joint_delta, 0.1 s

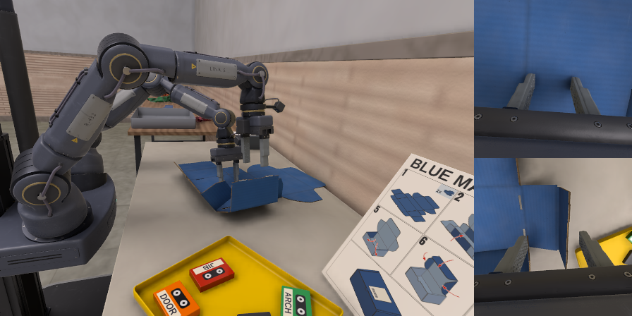R joints -11 37 -3 60 -30 86 -4, 576 -249 164, 5 -20 -98, 25 -95 20, 72. L joints -16 56 14 67 -20 59 -46, 568 -50 17, 5 -27 -96, -98 -18 0, 50. Torso joints 380. Base. Camera 303 -879 397, 31 89 -32, 95 -31 6

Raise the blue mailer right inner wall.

R516479542523522490379500 L499506495506496493502501 T499 B500500500
